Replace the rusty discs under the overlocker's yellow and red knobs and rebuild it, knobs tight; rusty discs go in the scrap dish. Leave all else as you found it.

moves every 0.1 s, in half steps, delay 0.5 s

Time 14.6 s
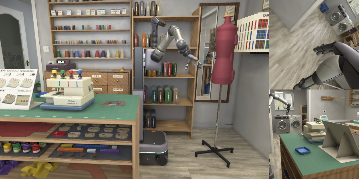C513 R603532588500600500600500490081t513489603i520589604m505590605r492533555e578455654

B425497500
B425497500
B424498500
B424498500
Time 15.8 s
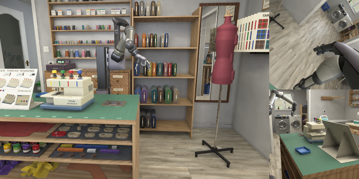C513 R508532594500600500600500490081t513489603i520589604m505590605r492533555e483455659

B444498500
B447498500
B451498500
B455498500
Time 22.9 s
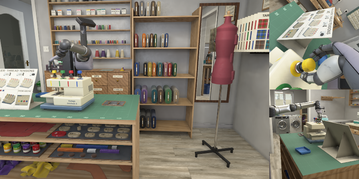C513 R357532564500600500404500529038t513514604i520565605m505565605r491534556e397501631

Rt500504500i500495500m500495500
R499498503t500503500i500494500m500496500
Rt500499500i500497500m500499500
Rt501514496i499494498m500493498r500500499
Rt503529488i498487495m499487494r500500497
Rt504534485i498485495m499485493
R499498503500486500500t504534484i498484494m500483492r500500498
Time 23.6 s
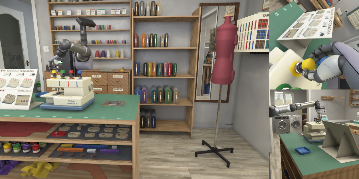C513 R357532564500600500404500529025t513521604i520560605m505557605r491534556e396501631

R498496505500462500500i498484494m500483492r500500498
R500498504498430501500t503532485i499485495m499484493r500500498
R499498503498398501500t502531486i499486495r500500498e584488553
R499498503498374501500t501527489i499488496m500487495r500500498
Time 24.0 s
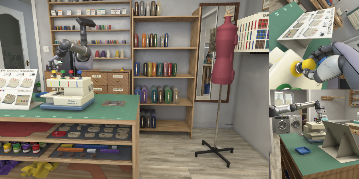C513 R357532564500600500404500529019t513524604i519555605m504555604r491534554e396501631

R499496503499362503500t500523491i498490497m501489496r500500498
R499496503499360503500t500520493i499491498m502490497r500501498e517398550
R497496504497362504500t499518494i499492498m501491497r500501498
R497496504497366504500t499515495i499493498m501492497
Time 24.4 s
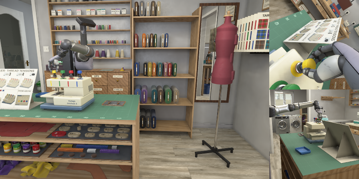C513 R357532564501600500400501504018t514524604i520555605m504555604r492534551e402501634

R497498504497366504500t500513496i499495498m500493497r500501499e393368511
R497498504499366503500t500513497i499495499r500501499
R498498501498362501500t500516496i499494499m500491497e359432481
R498498501498360501500t501522492i499490497m500488495e382486460
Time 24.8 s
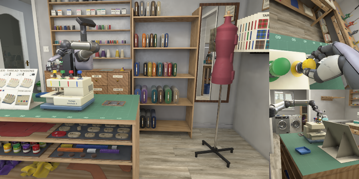C513 R357532564501600500427501432019t513524604i520556605m505555605r491535549e412491644

R498498501498358501500e412536440
R500498500498356501500t500520493i499492497m500490496e431574428
R501498502498356501500t500519494e432594425
R501498502497364499500i498493498
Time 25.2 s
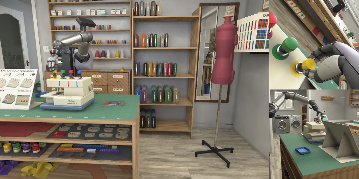C513 R357532564501600501495501400020t513523604i520556605m505556605r491536547e398469647

R502498504500384500500t499519494
R500498504500412500500t499511497i499495499m499495498
R502498504501446502500t499502500i500499500m500499500
Rt500498500i501500500m500501500
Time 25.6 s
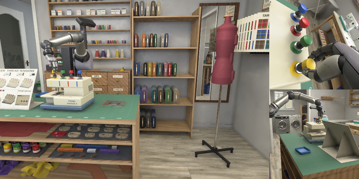C513 R356532564500600500570500428020t513523604i520555605m506555605r491536547e381470639

Rt499497500i500502500m501502500
Rt499497500i500503500m500503500
R500498504t499494500i500506500m500506500r500499501
Rr500499504
